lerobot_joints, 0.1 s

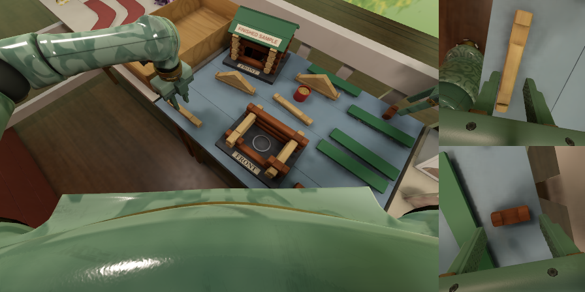R joints 66 76 -64 54 125 -92 -39, 445 -651 901, 15 13 -98, 66 -75 0, 71. L joints 87 31 -90 101 112 -104 -31, 473 120 904, 0 0 -100, 73 -69 0, 33. Torso joints 314. Base. Camera 134 -2 1325, 39 -1 -92, -3 -100 0
{"right_j1.pos": 66.4, "right_j2.pos": 75.6, "right_j3.pos": -64.2, "right_j4.pos": 53.5, "right_j5.pos": 125.0, "right_j6.pos": -91.8, "right_j7.pos": -39.4, "right_grip.pos": 64, "left_j1.pos": 86.5, "left_j2.pos": 31.4, "left_j3.pos": -89.7, "left_j4.pos": 100.9, "left_j5.pos": 112.0, "left_j6.pos": -104.4, "left_j7.pos": -30.8, "left_grip.pos": 30, "t1.pos": 313.7, "forward.pos": 0.0, "left.pos": 0.0, "turn_left.pos": 0.0}

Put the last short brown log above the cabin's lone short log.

{"right_j1.pos": 65.7, "right_j2.pos": 75.3, "right_j3.pos": -64.3, "right_j4.pos": 53.4, "right_j5.pos": 124.8, "right_j6.pos": -90.7, "right_j7.pos": -39.6, "right_grip.pos": 64, "left_j1.pos": 86.5, "left_j2.pos": 31.4, "left_j3.pos": -89.7, "left_j4.pos": 100.8, "left_j5.pos": 112.0, "left_j6.pos": -104.4, "left_j7.pos": -30.8, "left_grip.pos": 30, "t1.pos": 313.7, "forward.pos": 0.0, "left.pos": -0.1, "turn_left.pos": 0.0}
